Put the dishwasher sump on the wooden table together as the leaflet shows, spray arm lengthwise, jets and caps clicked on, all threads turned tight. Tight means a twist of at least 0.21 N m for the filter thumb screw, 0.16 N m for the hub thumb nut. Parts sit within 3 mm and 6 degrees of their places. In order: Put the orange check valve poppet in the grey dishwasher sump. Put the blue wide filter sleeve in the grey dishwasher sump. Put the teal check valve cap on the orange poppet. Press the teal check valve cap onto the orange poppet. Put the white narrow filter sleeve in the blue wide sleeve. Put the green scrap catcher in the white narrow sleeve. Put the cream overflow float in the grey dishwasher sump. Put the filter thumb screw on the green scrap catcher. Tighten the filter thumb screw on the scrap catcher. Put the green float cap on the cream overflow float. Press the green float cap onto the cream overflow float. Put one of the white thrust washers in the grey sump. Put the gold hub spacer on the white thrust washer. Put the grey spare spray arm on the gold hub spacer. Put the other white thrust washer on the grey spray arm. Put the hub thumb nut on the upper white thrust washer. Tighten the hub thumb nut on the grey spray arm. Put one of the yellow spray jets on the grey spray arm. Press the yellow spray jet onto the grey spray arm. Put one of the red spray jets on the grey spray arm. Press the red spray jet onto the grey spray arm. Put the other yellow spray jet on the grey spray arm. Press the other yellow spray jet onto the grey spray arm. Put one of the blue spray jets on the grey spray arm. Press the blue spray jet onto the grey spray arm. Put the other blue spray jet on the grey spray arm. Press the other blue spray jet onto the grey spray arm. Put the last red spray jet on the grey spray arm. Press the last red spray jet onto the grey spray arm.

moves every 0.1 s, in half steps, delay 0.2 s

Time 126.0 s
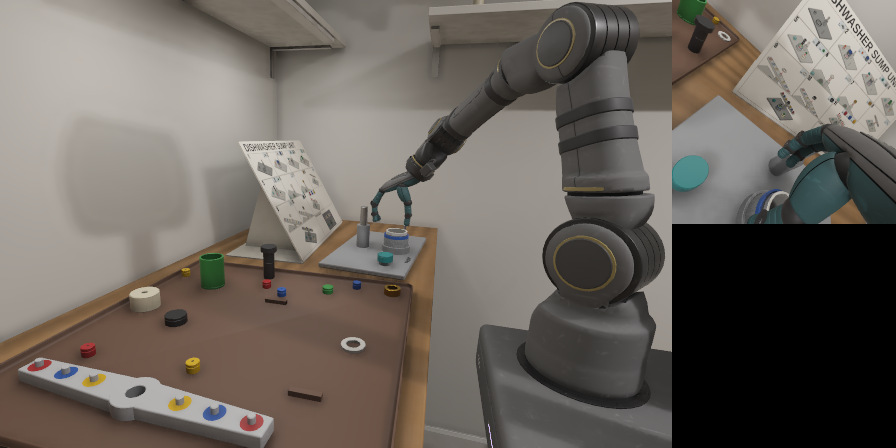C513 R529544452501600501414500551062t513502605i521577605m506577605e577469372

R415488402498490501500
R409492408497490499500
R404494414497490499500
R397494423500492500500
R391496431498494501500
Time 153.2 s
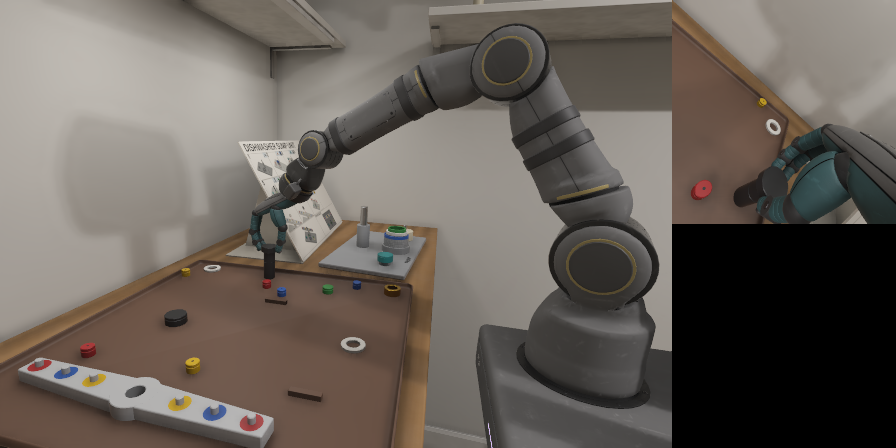C513 R468552424500600500410500544026t513518604i520557605m506555606e556476378

R516458507500490500500
R535454514500482500500t500512498
R557458519500472500500
R570464525500464500500
R577470529500458500500t501513497m499493497
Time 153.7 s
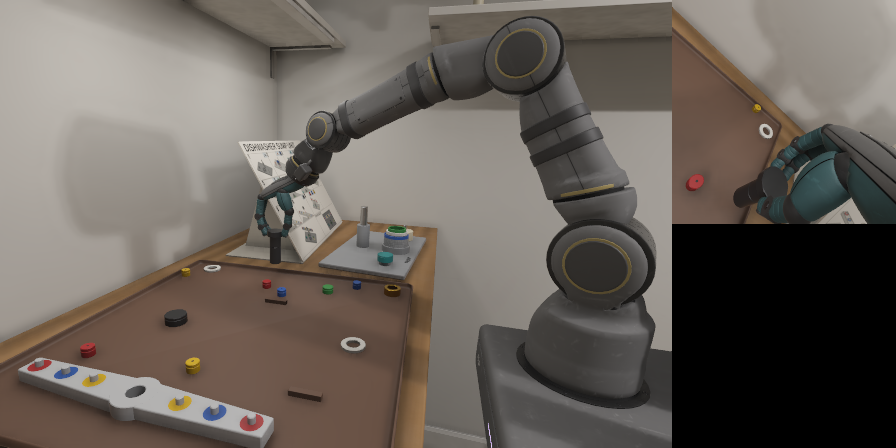C513 R473543426500600500406500535026t512518605i521556606m506556606e562474378

R577472532500456500500t501514497i498494498
R578474534500456500500
R580474537500456500500
R579476540500458500500
R581478543499458498500
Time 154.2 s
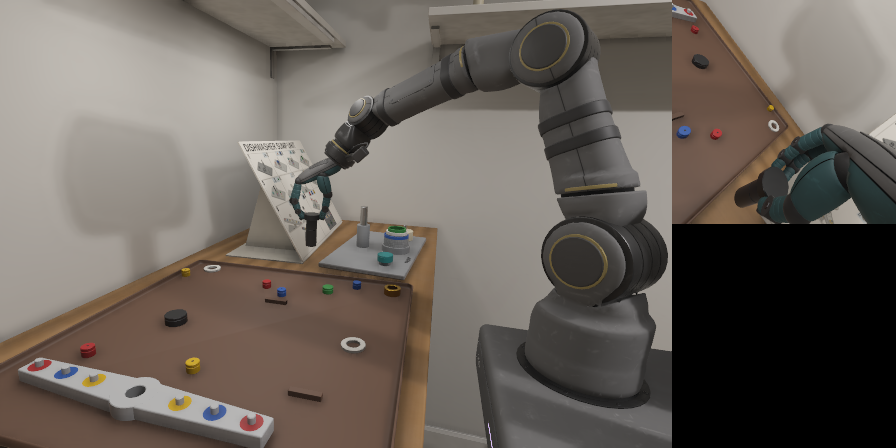C513 R491536433500600501400500502025t512518605i520557605m505555605e570472380

R581480546499458498500
R580482549499458498500e515518547
R578484553500458500500
R577484555500458500500
R576486557500458500500
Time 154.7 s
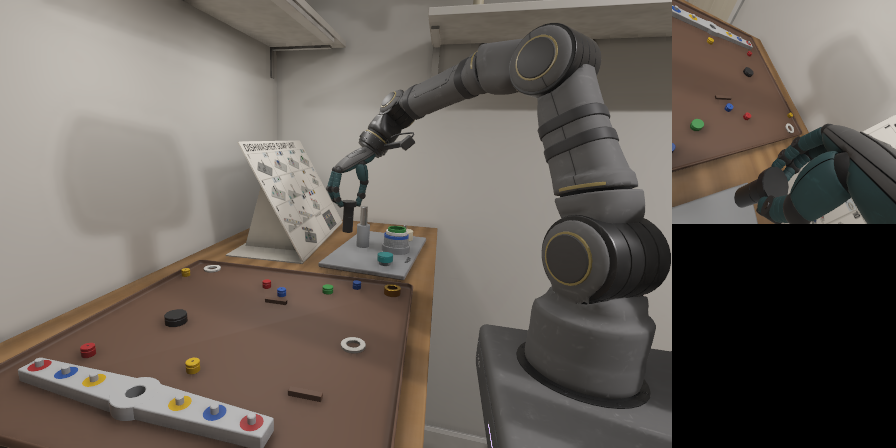C513 R510531444500600500405500469025t512518605i520557605m505555605e574475389

R575488559499458498500
R573490560499458498500
R570494562499458498500
R567502562500458500500
R562512561502460499500
